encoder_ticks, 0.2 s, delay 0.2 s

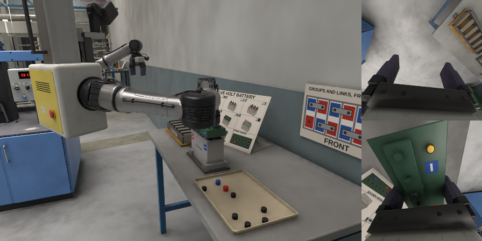R joints 72 81 -69 119 89 -94 157, 405 -425 173, 0 0 -100, -87 49 0, 84. L joints 99 39 -71 88 97 -115 52, 548 232 368, 0 0 -100, 0 -100 0, 94. Torso joints 281. Base. Camera -394 -1015 477, 70 66 -27, 68 -74 -3
2872,2965,1258,3402,3058,975,3832,84,3179,2490,1239,3053,3155,741,2644,94,281,0,0,2048

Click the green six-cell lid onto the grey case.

2846,2966,1245,3402,3036,1008,3831,76,3179,2490,1239,3053,3155,741,2644,94,281,0,0,2048
